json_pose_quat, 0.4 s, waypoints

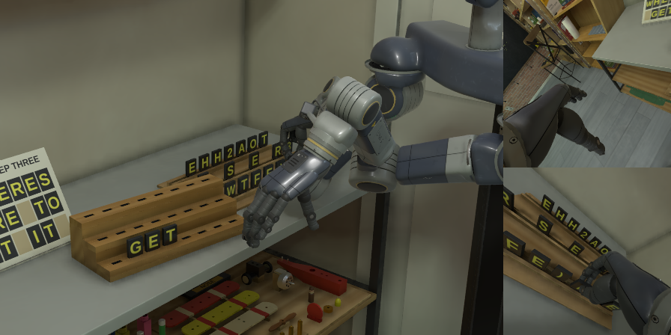R 73 -673 63, 3 -7 -100, 45 -89 7, 4, tips 15 36 124, 24 55 125, 6 55 125, -10 40 65, -21 39 59. L 505 114 261, 0 0 -100, -100 0 0, 96, tips 15 12 123, 21 -106 124, 4 -106 125, -13 -107 122, -28 -104 102. Base. Camera 1078 1220 843, -40 -85 -36, -91 42 2
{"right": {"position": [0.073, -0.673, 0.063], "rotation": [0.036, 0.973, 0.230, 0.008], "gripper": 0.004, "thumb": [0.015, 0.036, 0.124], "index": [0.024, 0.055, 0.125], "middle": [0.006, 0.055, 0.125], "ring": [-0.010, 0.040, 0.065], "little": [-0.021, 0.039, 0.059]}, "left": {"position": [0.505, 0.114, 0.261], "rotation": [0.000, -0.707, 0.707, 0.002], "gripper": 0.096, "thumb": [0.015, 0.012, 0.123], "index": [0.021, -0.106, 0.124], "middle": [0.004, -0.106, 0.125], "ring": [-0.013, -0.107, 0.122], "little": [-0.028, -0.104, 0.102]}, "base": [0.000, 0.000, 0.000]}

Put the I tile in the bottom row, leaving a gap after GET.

{"right": {"position": [0.074, -0.673, 0.080], "gripper": 0.000, "thumb": [0.017, 0.053, 0.118], "index": [0.022, 0.047, 0.122], "middle": [0.006, 0.048, 0.121], "ring": [-0.010, 0.040, 0.061], "little": [-0.020, 0.039, 0.054]}, "left": {"rotation": [0.000, -0.707, 0.707, 0.001]}}
